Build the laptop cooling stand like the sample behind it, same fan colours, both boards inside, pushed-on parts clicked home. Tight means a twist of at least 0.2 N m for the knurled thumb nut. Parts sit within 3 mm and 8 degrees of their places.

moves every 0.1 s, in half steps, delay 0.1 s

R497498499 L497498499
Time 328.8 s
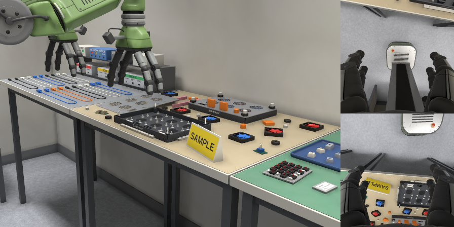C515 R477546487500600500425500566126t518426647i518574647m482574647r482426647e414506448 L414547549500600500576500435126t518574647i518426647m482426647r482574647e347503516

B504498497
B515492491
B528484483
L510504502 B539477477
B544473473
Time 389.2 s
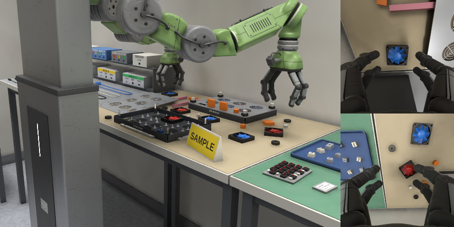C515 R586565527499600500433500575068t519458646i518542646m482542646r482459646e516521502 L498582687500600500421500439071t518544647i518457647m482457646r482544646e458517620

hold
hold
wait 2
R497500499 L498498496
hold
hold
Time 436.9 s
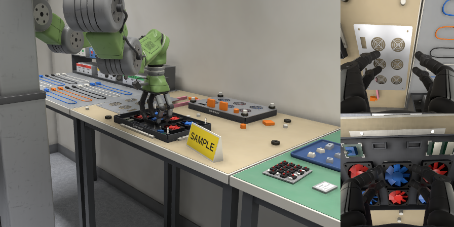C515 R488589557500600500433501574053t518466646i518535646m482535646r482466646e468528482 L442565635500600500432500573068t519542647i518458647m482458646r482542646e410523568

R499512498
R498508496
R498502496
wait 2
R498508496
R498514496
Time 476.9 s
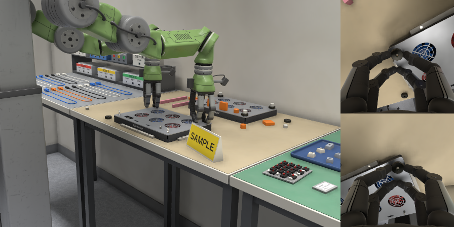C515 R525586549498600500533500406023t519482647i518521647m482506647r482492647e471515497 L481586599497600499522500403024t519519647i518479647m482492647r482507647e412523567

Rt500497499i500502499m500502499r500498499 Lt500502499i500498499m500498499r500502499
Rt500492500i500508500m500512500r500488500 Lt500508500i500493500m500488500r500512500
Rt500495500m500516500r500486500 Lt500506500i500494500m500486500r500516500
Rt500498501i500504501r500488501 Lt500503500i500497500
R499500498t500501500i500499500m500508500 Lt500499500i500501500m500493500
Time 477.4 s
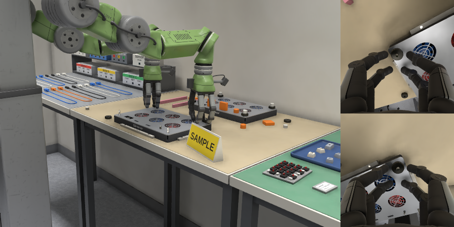C515 R525586549498600500533500406037t519476647i518528647m482520646r482479646e471515497 L481586599497600499522500403036t519525646i518473646m482480646r482520646e412523568

R500498496500482500500i500497500e501502502 L499498498500482500500i500503500e502490499
R504492489500452500500i500496500 L499494494500450500500
R507492486500420500500 L502492490500420500500
R509496485500398500500i500498500e501520497 L507496486502398499500e503508501
R512498488500386500500e502514499 L510498489502386499500e506514499
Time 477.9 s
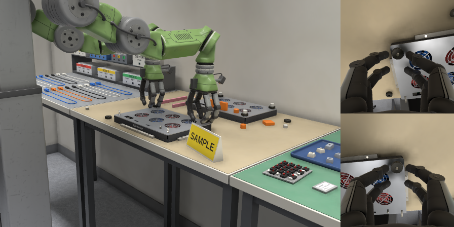C515 R527585547498600499575500434032t519477646i518524647m482523646r482477647e471517496 L482585597498600498568500427032t519524647i518476646m482477646r482523646e413522567

R513500490499384498500i500499500 L513500490500382500500
R515498495499384498500 L515498494499382498500
R515498500500382500500 L515500495500382500500
R514500503500382500500 L515500500500382500500
R515500504500382500500 L515498504502384499500
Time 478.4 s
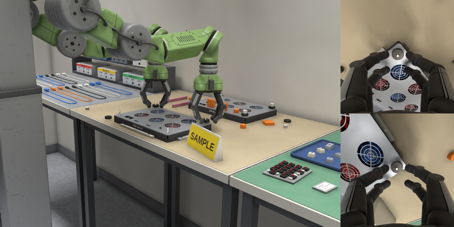C515 R531585546501600498594500534031t519477646i518524647m482523646r482477647e472520497 L486585596500600497597501524032t519524647i518476646m482477646r482524646e415527568

R512500508500382500500 L512500508502384499500
R509498511500382500500 L511500510499382498500
R506498515499384498500 L508498514499382498500
R505500515499384498500 L506498515500382500500
R501500517500382500500 L502500514500384500500
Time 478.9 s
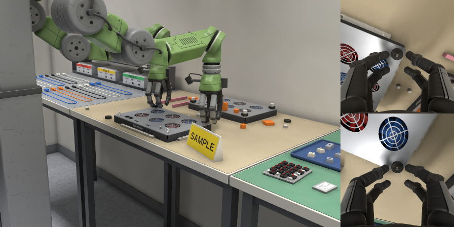C515 R534585549503600499526500597031t519477646i518523647m482523646r482477647e474523499 L489585599502600499536500593032t519524647i518476646m482477646r482524646e417530569

R496498517500382500500 L498500516502384499500
R491500515500384500500 L494500516502384499500
R488498514500384500500 L489500516500382500500
R486500513500382500500 L488500514499382498500e499502503
R485500511500382500500 L485498511500382500500
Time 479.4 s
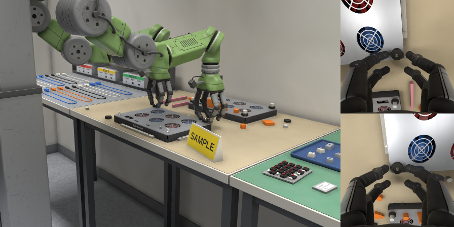C515 R533585554502600502421500561031t519477646i518523647m482523646r482477647e475527500 L488585604502600502428500569032t519524647i518476646m482477646r482524646e418533570

R483500505500384500500 L483500507500384500500
R481498502500384500500 L482500503502384499500
R481498497500382500500 L480500500502382499500
R482500495500382500500 L481498497500382500500
R483502492500390500500 L482500495500390500500
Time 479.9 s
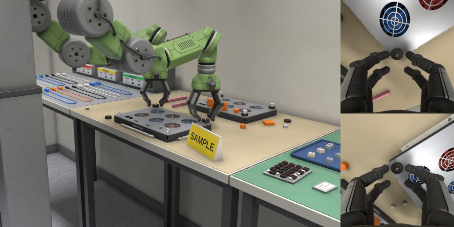C515 R528585554499600502408500460031t519477646i518523647m482523646r482477647e473530499 L484586604499600503405499470032t519524647i518476646m482477646r482524646e416535570

R485506491500404500500 L486506493500404500500
R491506493500432500500 L491506493500432500500
R497502497500468500500 L496502495500468500500
Re501520502
hold
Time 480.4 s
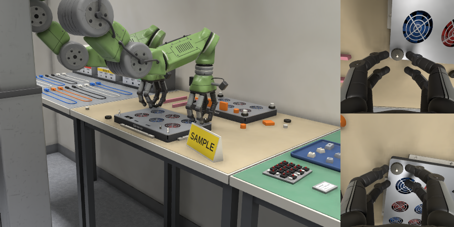C515 R526587553498600501439500420031t519477646i518523647m482523646r482477647e472532499 L482587603497600502431499427032t519524647i518476646m482477646r482524646e415537569

hold
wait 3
R497498497 L499500498
hold
hold
hold
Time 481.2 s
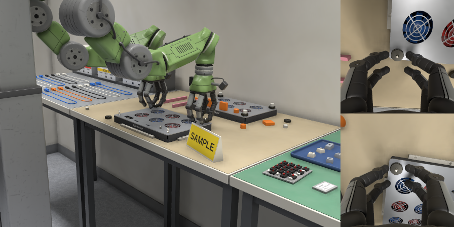C515 R526586553498600502439500421031t519477646i518523647m482523646r482477647e472533499 L482587603497600502431499428032t519524647i518476646m482477646r482524646e415537569

Rt500505500i500495500m500496500r500505500 L499498498t500495500i500504500m500504500r500495500
R499496498 L499496498
Rt500505500i500495500m500496500r500505500 Lt500495500i500504500
Rt500499500i500495500m500496500r500505500 Lt500495500i500504500m500504500r500495500
Rm500496501 Lt500498500i500504500
Rt500502499i500498499m500500501r500501499 Lt500500499i500499500m500504500
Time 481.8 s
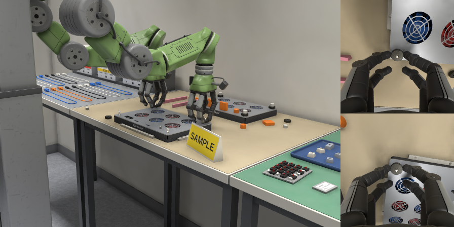C515 R526586553498600501439500421023t519479647i518518647m482518646r482484647e472533499 L482586603497600502431499428022t519518647i518480647m482482646r482517646e415537569

Rt500508498i500492497m500494498r500507497 L500498500t500496499i500504499r500497499
Rt500513496i500484494m500487494r500514494 Lt500490497i500512496m500509497r500490496
Rt500516494i500480491m500482491r500518492 Lt500485495i500519493m500516493r500483493
R498498501500506500500m500487494r500512494 L500498500499506498500t500485494i500519492m500515493r500485493
R502498504500532500500i500479492r500508497e504504505 L503498503499532498500t500484493i500520492m500510495r500490495e501498502
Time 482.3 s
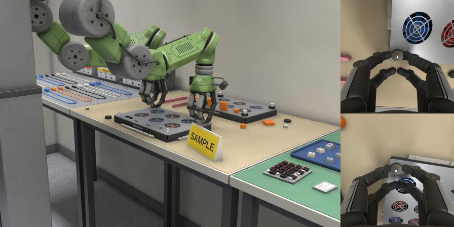C515 R526586553498600502438500422019t519481646i518517646m482507642r482495642e472533499 L482586603497600501430499429019t519517647i518482646m482493642r482505642e415537569

R507498506500564500500t499515494m500492497 L507498506500564500500t499484494m500508497r500492497
R509498507500594500500 L511498506500592500500
R514498507500610500500 L515498504500610500500
R517498504500616500500 L516498502500616500500
R517498499499618498500 L517498499500618500500
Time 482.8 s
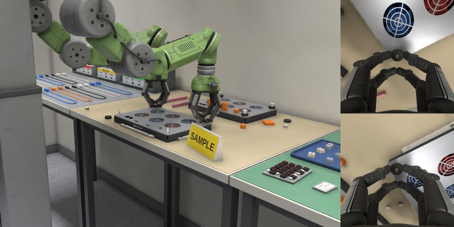C515 R530586554499600502400499493019t518482646i518517647m482507643r482495642e474531500 L485587604499600502400499503019t518517647i518482646m482493643r482505643e417535570

R515498495499618498500 L517498495500618500500
R517498493501616497500 L516498491499616498500t500485494i500518493m500507497r500493497
R515498489502616499500 L512498488499616498500
R512498486500618500500 L511498484500618500500m500506497r500494497
R508500483500618500500e501492497 L507498482500618500500t500486494i500517493
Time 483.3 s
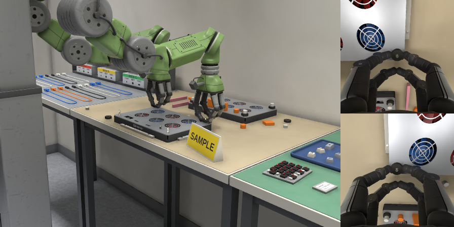C515 R533586553502600502446500584019t518482646i518517647m482507643r482495642e475527500 L489587602502600501455500589019t518517647i518482646m482493643r482505643e418533570

R505500481500616500500e498498496 L505498481500618500500
R502498480500616500500 L500498480500616500500t500486495i499517494
R498498479500618500500t501514495i499479490 L496498480500616500500
R494498481499618498500i499479490 L492498482500618500500i499519493m500507497r500493497
R492498482498616501500i499479490 L488498483498618501500
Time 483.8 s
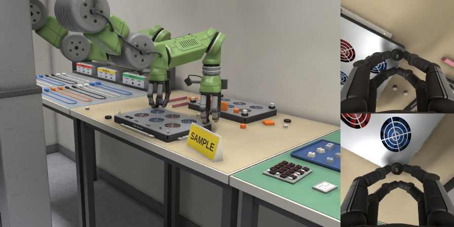C515 R534586548503600499547500588019t518482646i518517647m482507643r482495642e473525498 L489587598502600499556500583019t519517647i518481646m482493643r482505643e417529569

R487498484500616500500i499479491 L486498487498618501500t500487495i499517494m500505498r500495498
R484498487500618500500i499479491 L483498490500618500500t500488495i499516494m500504498r500497498
R483498490500618500500i499479491 L482498493500616500500t500489496i499515495m500503499r500498499
R482498493500618500500i499479491 L481498497500618500500t500490496i499514495m500502499r500499499
R480498498500616500500i499479491 L481498502500618500500i499514495
